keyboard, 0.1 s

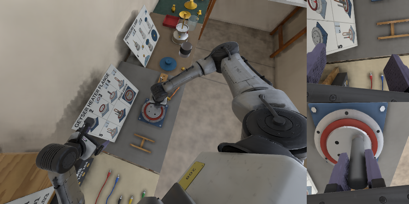R 29 725 270, 0 100 0, 99 0 -16, 24. L -247 541 47, 17 90 41, 80 12 -59, 94. Base. Head -44 69. Camera 1685, 0 93 36, 100 0 0

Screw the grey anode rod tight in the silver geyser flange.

R> e11 x24
